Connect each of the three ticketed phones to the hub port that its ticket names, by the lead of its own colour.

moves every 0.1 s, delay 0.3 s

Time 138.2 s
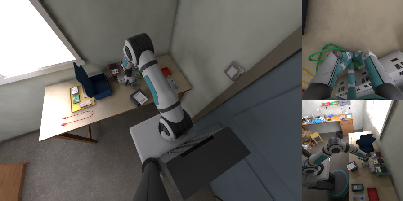C562 R450705406499600503465496593016t500489645i510498644m515511646r486511646l489497644e488567346

R500496501
hold
hold
hold
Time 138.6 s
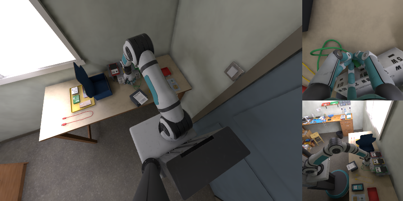C562 R450702408500600500465500594016t500489645i510498644m515511646r486511646l489497644e488567346

hold
R503501495496500499500t500504498i494501497m490496495r510494495l506501497
R505502490493500498500t500507496i490502494m487492492r513491492l510503494
R505503490493500497500r513490492
R505505492494500498500i491502494
R504508494496500499500t500506497
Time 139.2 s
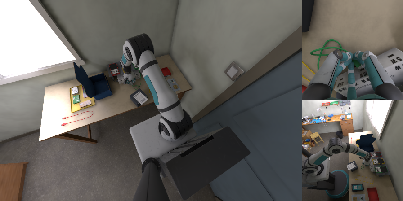C562 R450703406501600496465504593015t500489644i509498644m514511645r486511646l490497643e488568347

R502508497498500499500m490492493r511491492l507501496
R501504498t500500499i499499498m493496496r507496495l501499499
R502501498t500489502i511495502m500505500r500505499l489495503
Rt500482502i519493504m505512502r495512501l481493504
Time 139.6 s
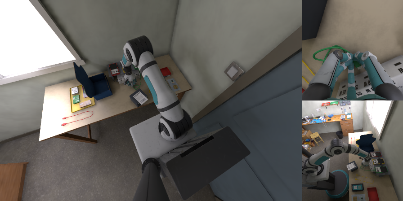C562 R452705403504599489465512593014t500490644i508499643m514510645r486510646l492498642e487571348

R502500497t500481503i519493504m505513502r495513502l482494504
R502499497t500484502m505513502r495513502
R502500498t500490501i506498501m503512502r497512502
R502501498t500499500m502511502r498511502
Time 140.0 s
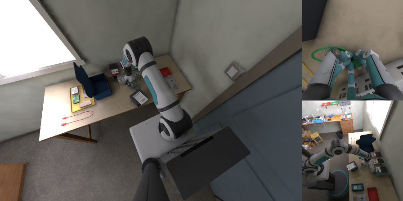C562 R452706402505599488465513593027t500479645i519494645m516514645r484515645l480494645e487571348

R502501498t500502500r499509502
R502501498t500504499i495502498m498501500r502500500l505501498
R502501498t500507497i490503495m494493497r506492497l511503495
Rt500510495i485505493m490487494r509487494l516505493
